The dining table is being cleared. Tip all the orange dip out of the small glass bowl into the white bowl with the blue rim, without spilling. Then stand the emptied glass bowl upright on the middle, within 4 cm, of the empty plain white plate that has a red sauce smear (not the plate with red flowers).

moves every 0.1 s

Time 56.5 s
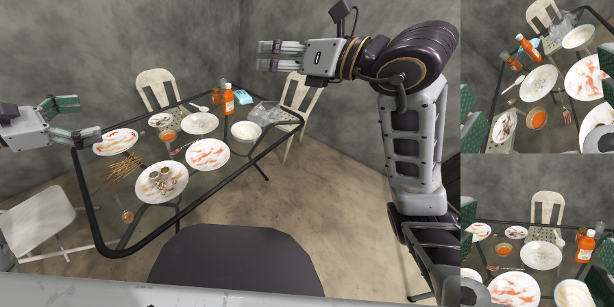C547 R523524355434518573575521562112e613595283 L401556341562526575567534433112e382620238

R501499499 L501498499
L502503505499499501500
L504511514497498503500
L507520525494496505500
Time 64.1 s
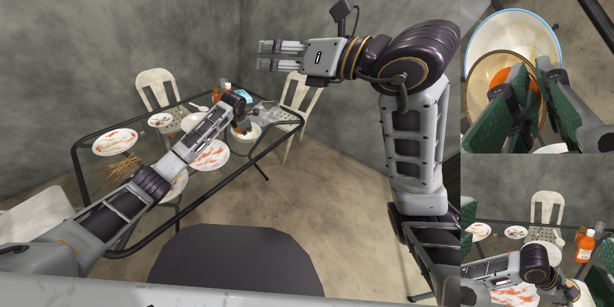C547 R523524354434518573575521562112e613594283 L519618407530586542543527414010e436598310

L545497494500506499500
L536497495501505499500
L526497496501503499500
L518498497
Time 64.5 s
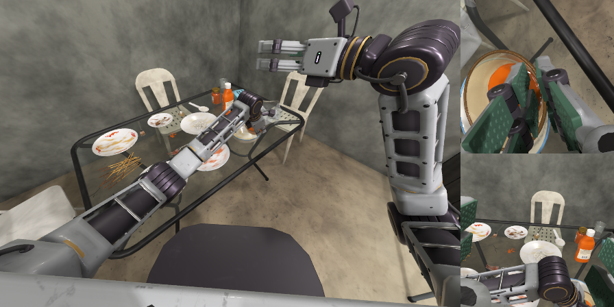C547 R523524354434518573575521562112e612594283 L534618406533585540538527412010e447594310

L508498498500501500500
L502497498
hold
hold
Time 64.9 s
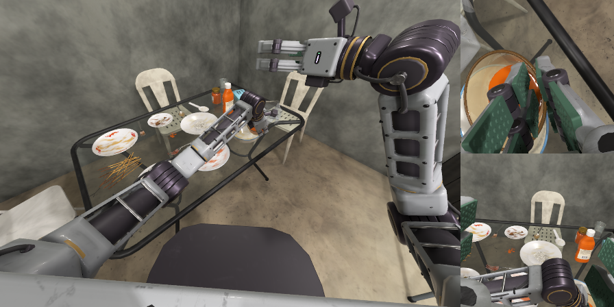C547 R523524354434518573575521562112e612594283 L535618405533585540537527411010e449593311

hold
hold
hold
L498497499
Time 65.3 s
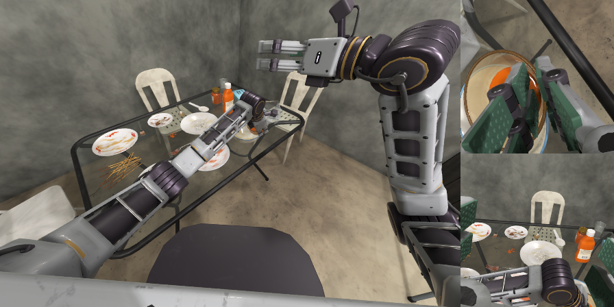C547 R523524354434518573575521562112e612594283 L535618406533585540537527411010e449593311

hold
hold
hold
L499496500499499498500
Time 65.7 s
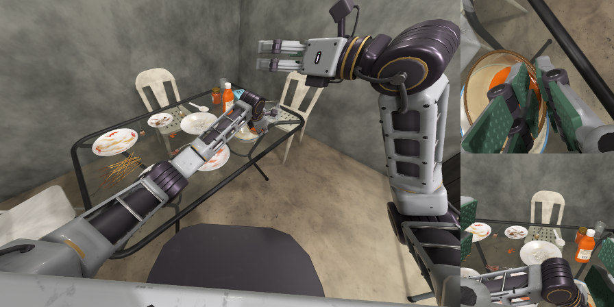C547 R523524354434518573575521562112e612594283 L535618406533585540537527411010e449593311

L500493501496497495500
L500492503493496492500
L500492505492495489500
L499494506491493488500
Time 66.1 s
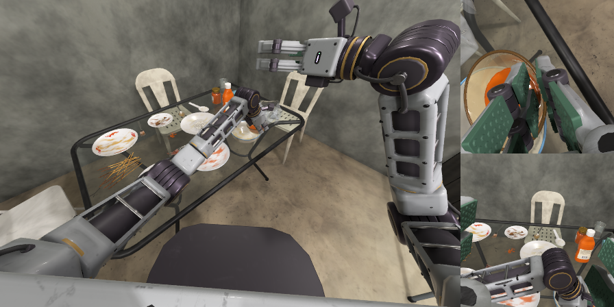C547 R523524354434518573575521562112e612594283 L535616407541585534545514412010e451592311

L498495506491493487500e502495503
L496497507491494487500
L494498508492494487500
L495498507492494487500
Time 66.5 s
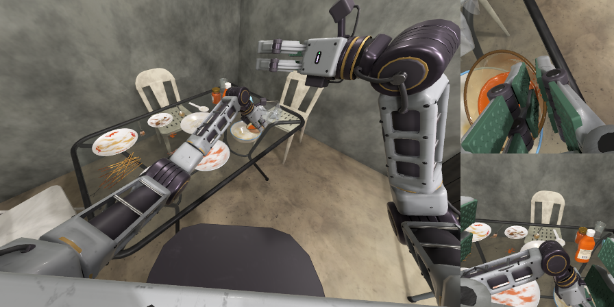C547 R523524354434518573575521562112e612594283 L534615411556579526554489417010e451591311

L494498507493494488500
L494498506493494488500
L494497506493494488500
L494496505494495488500
